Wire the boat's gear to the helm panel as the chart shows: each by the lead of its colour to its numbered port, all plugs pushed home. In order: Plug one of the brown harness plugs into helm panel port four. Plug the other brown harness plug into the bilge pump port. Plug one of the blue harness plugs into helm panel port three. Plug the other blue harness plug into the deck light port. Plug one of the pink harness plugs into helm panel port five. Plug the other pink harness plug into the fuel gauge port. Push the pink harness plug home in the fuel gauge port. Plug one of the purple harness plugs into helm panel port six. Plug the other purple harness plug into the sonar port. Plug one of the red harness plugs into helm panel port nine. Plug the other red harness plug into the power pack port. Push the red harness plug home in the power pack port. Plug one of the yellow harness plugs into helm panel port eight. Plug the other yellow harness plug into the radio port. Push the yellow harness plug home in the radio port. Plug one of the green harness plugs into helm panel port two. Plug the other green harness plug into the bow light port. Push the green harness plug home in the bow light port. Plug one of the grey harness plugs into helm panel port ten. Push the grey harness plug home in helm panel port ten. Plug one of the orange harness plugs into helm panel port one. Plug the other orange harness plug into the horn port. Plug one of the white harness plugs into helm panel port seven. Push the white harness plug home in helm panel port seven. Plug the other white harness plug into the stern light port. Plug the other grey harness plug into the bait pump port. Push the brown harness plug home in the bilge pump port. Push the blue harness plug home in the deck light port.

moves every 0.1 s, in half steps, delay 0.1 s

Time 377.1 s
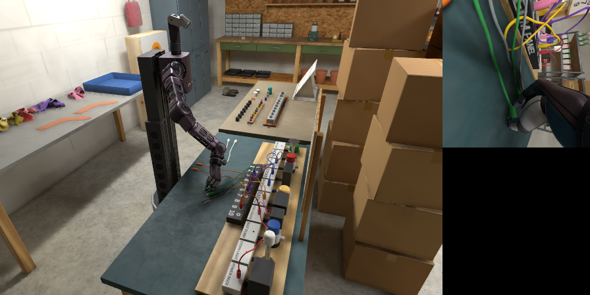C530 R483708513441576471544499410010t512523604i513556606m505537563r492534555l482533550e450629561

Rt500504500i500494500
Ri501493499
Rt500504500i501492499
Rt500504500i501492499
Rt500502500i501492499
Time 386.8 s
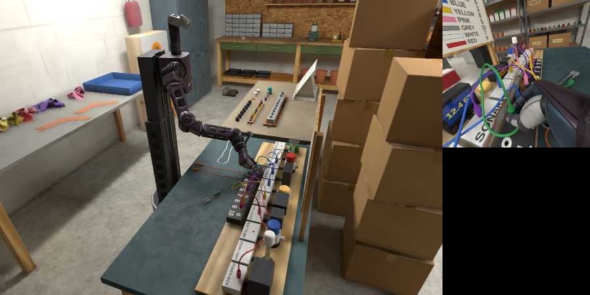C530 R543694534571567478465506406003t512528604i513550605m506538554r492536548l482535544e455648575

R499506502t501513496i502488496r499500499l500500499
R500506503t501514495i502486495
Rt501516494i502485494
Ri503484494
hold
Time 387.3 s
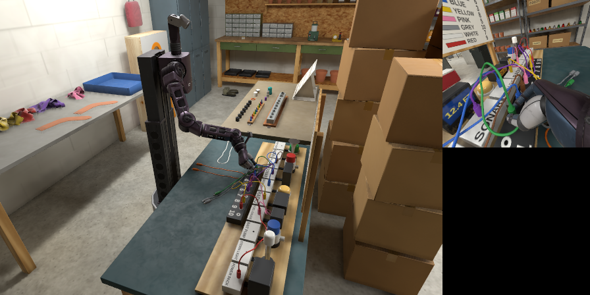C530 R543694534571566478465506406002t513529604i513549605m506538553r491536547l482535543e455648575

hold
R500506503t502522490i504477489
R500510503t502525488i504474486
R502514504t503525488i505473486
R503518507
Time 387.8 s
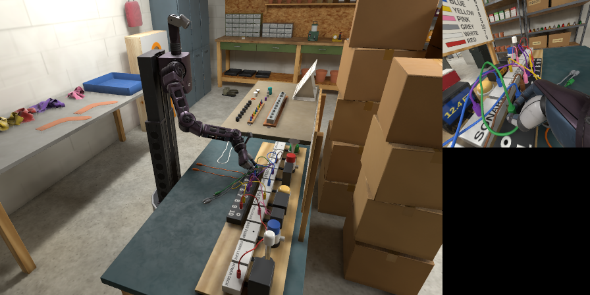C530 R543695534571566477465505406001t513529604i514549605m506538553r491536547l482535543e456649576

R503520507
R503520507
R505518506
R504516508
hold
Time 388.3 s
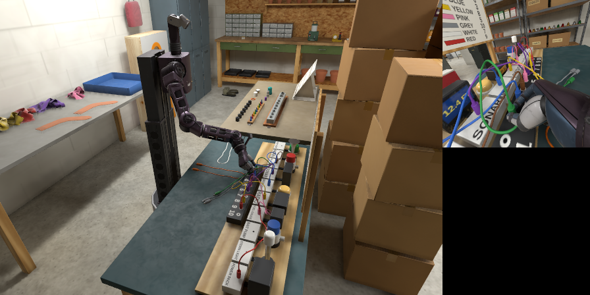C530 R543696534572566477465505406001t514530603i513550605m506538553r491536547l482535543e456649577

hold
R500506503t500513496i502485495
R498498499t499500500i500499500
R500498497t500498500i500502500
R500498500t501497500i500504500
Rt501493500i500509500m500500502r500500501l500500501
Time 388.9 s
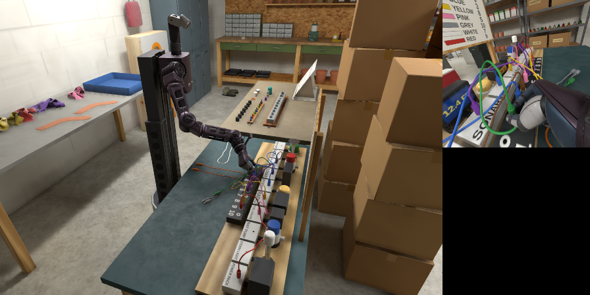C530 R543696534571567478466505406005t513527604i513551606m506538553r491536547l482535543e456649576

Rt500491500m500499505r501497503l501498502
Rt499494500m500499503r500499505l501499504
Rt499498500m500500505r500499503l500499503
R498496503t499499501i499501500m500500505r500500502l500500502
R487484505r500500502l500500501
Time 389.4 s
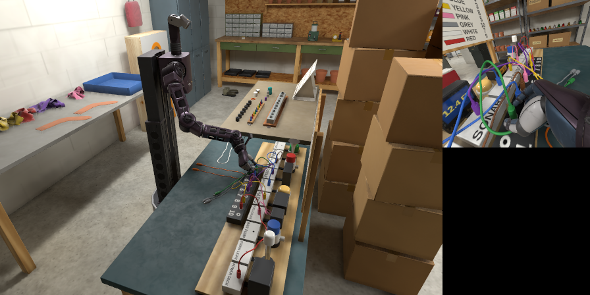C530 R543696534571567478465506406016t513519604i513560606m506537559r491534551l482533546e455649576

R471470509l500500501
R459458513r500500502l500500501e453478466
R454450514r500500502l500500501e449470461
R458446500502496504500l501500501
R464448484503494510500r500500502l501500501
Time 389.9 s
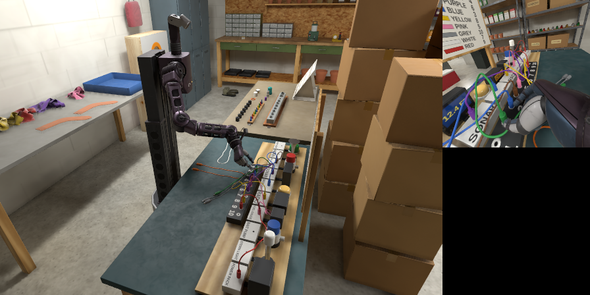C530 R534687536571567478466506406017t513518605i512560606m506537562r492534554l482533548e445643568

R470462474504488518500r500500501l500500501
R473480473506482526500l500500501
R474490474508478530500l500500501
R476494478507478532500
R478498479506478533500
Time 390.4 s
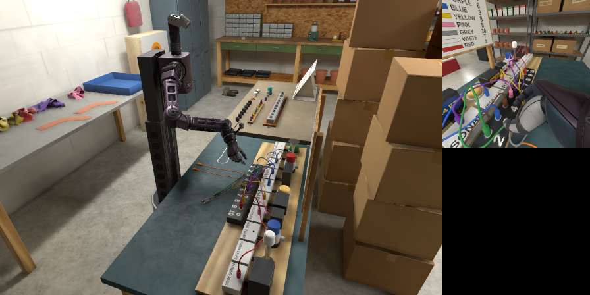C530 R527681530559580491478505403017t513518605i512560606m506537562r492534555l482533550e439632561

R480500480504478532500
R481502482504478532500
R481502482501478533500
R483502483500478534500
R484504484498478533500
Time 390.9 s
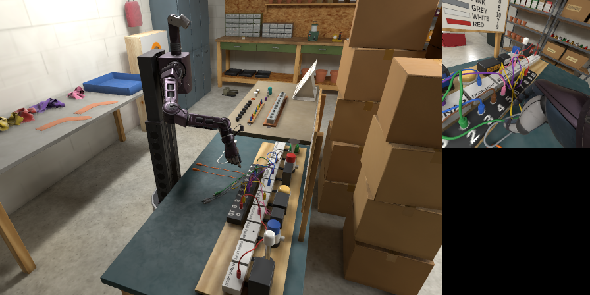C530 R521682525534594502496504400017t513518605i512560606m506537562r492534555l482533550e441627559

R484504484498478533500
R483504486497478532500
R485504487494478533500
R485506487494480533500
R485506487492480531500
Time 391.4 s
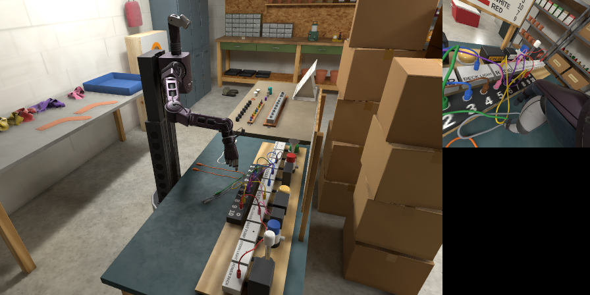C530 R516684520505600504514503401017t513518605i512560606m506537562r492534555l482533550e445626559

R483508486491480533500
R485508487490478532500
R485510487490478532500
R482512487488480531500
R482514487486480530500
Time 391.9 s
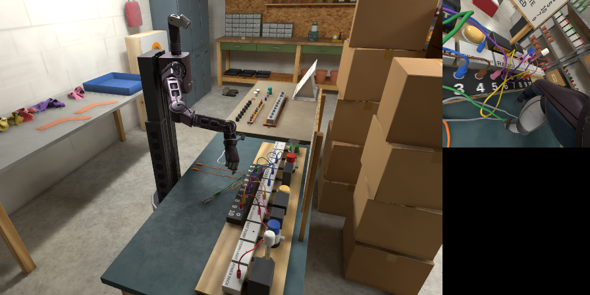C530 R511686516476597494532502405017t513518605i512560606m506537562r492534555l482533550e450627560

R484516488485480531500
R484516488485478531500
R483520490485480528500
R481522489483480527500
R481524489483482524500
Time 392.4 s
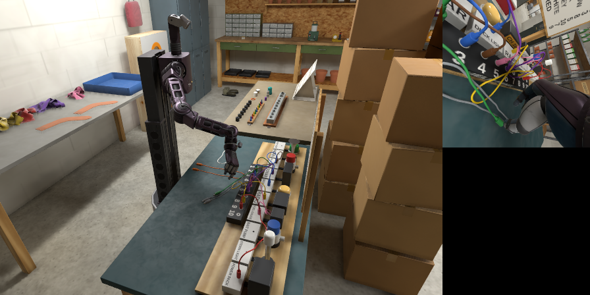C530 R506691512454586476548501412017t513518605i512560606m506537562r492534555l482533550e453630562

R483526490485482521500
R481530489490488515500
R482530487494494508500
R487520494
R496508499
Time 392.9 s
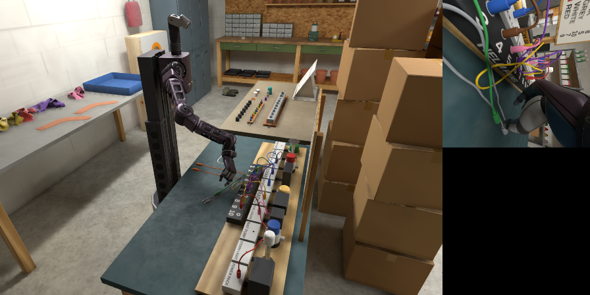C530 R501698508446576463557501418017t513518605i512560606m506537562r492534555l482533550e454633564

hold
hold
R489516495497500500500t500501500i500499500
R478534489
R475542487
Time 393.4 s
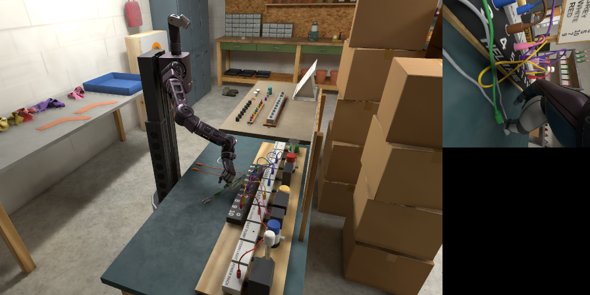C530 R500701507446575463557500418017t513519605i512560606m506537562r492534555l482533550e454635565

R480536490t500507500i501493500
R487528494
R492520497t500506499i501493499
R496512499t499506499i500493499
Rt499505500i500494500
